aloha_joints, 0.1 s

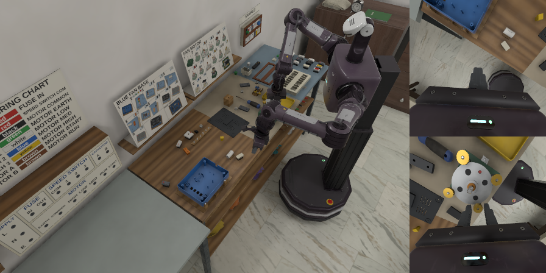R joints 120 18 -129 118 -52 13 -91, 392 -71 145, 0 0 -100, -100 -9 0, 29. L joints 121 65 -119 101 -79 3 119, 512 375 237, 20 6 -98, -7 -99 -8, 0. Torso joints 759. Base. Camera 562 1321 1440, 14 -64 -76, -99 -14 -6
[2.116, 1.129, -2.082, 1.761, -1.386, 0.050, 2.085, 0.00, 2.097, 0.313, -2.255, 2.052, -0.906, 0.226, -1.591, 0.26, 0.759, 0.000, 0.000, 0.000]

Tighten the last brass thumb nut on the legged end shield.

[2.114, 1.130, -2.082, 1.761, -1.384, 0.049, 2.085, 0.00, 2.108, 0.304, -2.267, 2.054, -0.892, 0.228, -2.058, 0.26, 0.760, 0.000, 0.000, 0.000]
